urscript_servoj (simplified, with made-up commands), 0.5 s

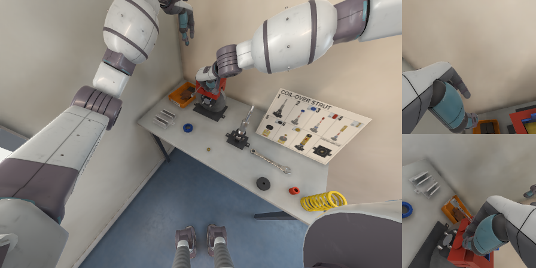R joints -54 142 53 112 44 -41 44, 729 -87 255, 33 -26 -91, 64 77 0, 0, tips 23 48 153, 28 63 155, 9 55 79. L joints 82 14 -36 76 44 -79 14, 913 2 417, 6 -16 -99, -91 39 -12, 23, tips 21 -28 153, 23 -88 155, 9 -54 93. Torso joints 518. Base. Camera 156 -4 717, 54 -4 -84, -7 -100 0
right: servoj([-0.9465, 2.4845, 0.9298, 1.9625, 0.7651, -0.7126, 0.7628])
right: rq_move(255)
right: set_thumb([0.023, 0.048, 0.153])
right: set_index([0.028, 0.063, 0.155])
right: set_middle([0.009, 0.055, 0.079])
left: servoj([1.4357, 0.2411, -0.6261, 1.3223, 0.7630, -1.3849, 0.2470])
left: rq_move(206)
left: set_thumb([0.021, -0.028, 0.153])
left: set_index([0.023, -0.088, 0.155])
left: set_middle([0.009, -0.054, 0.093])
set_torso([0.518])
set_base([0.000, 0.000, 0.0000])

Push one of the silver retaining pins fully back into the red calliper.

right: servoj([-0.9492, 2.4867, 0.9377, 1.9862, 0.7430, -0.7426, 0.7889])
right: rq_move(254)
right: set_thumb([0.023, 0.064, 0.148])
right: set_index([0.028, 0.048, 0.149])
left: set_thumb([0.021, -0.027, 0.153])
left: set_index([0.022, -0.088, 0.155])
left: set_middle([0.008, -0.054, 0.093])
